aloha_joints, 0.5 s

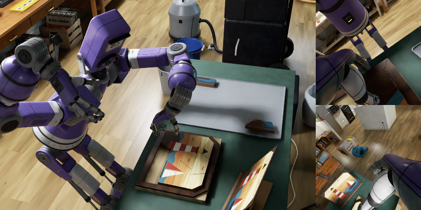R joints 70 123 17 88 117 -96 96, 326 -423 503, 62 53 -57, 40 -85 -35, 96, tips 15 -12 123, 21 106 124, 4 106 125, -13 107 122. L joints 131 13 -95 92 124 -92 -102, 405 -31 67, 19 -1 -98, 98 -1 19, 67, tips 15 -7 124, 24 -91 125, 6 -88 125, -10 -40 66. Torso joints 350. Base. Camera 793 -1246 1151, -26 76 -59, 95 30 -4
[2.289, 0.219, -1.658, 1.607, 2.173, -1.601, -1.782, 0.70, 0.015, -0.007, 0.124, 0.024, -0.091, 0.125, 0.006, -0.088, 0.125, -0.010, -0.040, 0.066, 1.221, 2.144, 0.295, 1.535, 2.050, -1.677, 1.679, 1.00, 0.015, -0.012, 0.123, 0.021, 0.106, 0.124, 0.004, 0.106, 0.125, -0.013, 0.107, 0.122, 0.350, 0.000, 0.000, 0.000]

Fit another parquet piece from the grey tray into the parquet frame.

[2.373, 0.442, -1.614, 1.730, 2.074, -1.465, -1.725, 0.69, 0.015, -0.007, 0.124, 0.024, -0.087, 0.125, 0.006, -0.088, 0.125, -0.010, -0.041, 0.065, 1.224, 2.141, 0.291, 1.541, 2.047, -1.676, 1.682, 1.00, 0.015, -0.012, 0.123, 0.021, 0.106, 0.124, 0.004, 0.106, 0.125, -0.013, 0.107, 0.122, 0.352, 0.000, 0.000, 0.000]
